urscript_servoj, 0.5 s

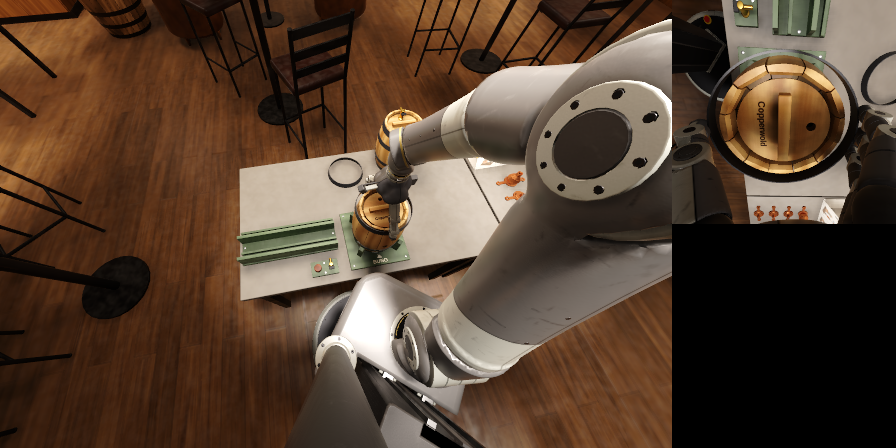R joints -33 12 0 130 -11 43 -16, 393 216 263, 1 1 -100, 78 62 2, 152, tips 0 -107 167, 30 100 172, 0 104 169, -30 100 172. Torso joints 831. Base. Camera -7 185 917, 37 20 -91, 47 -88 0
servoj([-0.5708, 0.2131, 0.0051, 2.2708, -0.1939, 0.7444, -0.2846])
rq_move(0)
set_thumb([0.000, -0.107, 0.167])
set_index([0.030, 0.100, 0.172])
set_middle([0.000, 0.104, 0.169])
set_ring([-0.030, 0.100, 0.172])
set_torso([0.831])
set_base([0.000, 0.000, 0.0000])

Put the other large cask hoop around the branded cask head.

servoj([-0.5682, 0.2797, 0.0079, 2.2894, -0.1672, 0.6421, -0.2553])
set_thumb([0.000, -0.092, 0.174])
set_index([0.030, 0.094, 0.174])
set_middle([0.000, 0.095, 0.173])
set_ring([-0.030, 0.090, 0.176])
